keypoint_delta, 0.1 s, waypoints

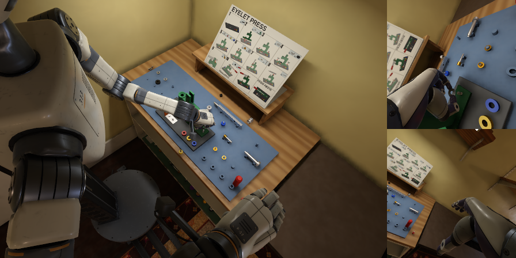R 134 477 84, 27 94 21, 75 -35 56, 96, tips 15 -12 123, 21 106 124, 4 106 125, -13 107 122, -28 104 102. L 92 890 548, -5 98 20, -98 0 -20, 7, tips 19 -31 107, 18 -61 108, 6 -44 64, -10 -42 58, -22 -41 52. Base. Camera 961, 4 86 52, 100 -5 0

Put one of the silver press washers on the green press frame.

R500501500503501500502499500t500500500i500500500m500500500r500500500l500500500 L498516500511500502497500498t500497498i501503498m500500500r501501500l501501501 B500500500
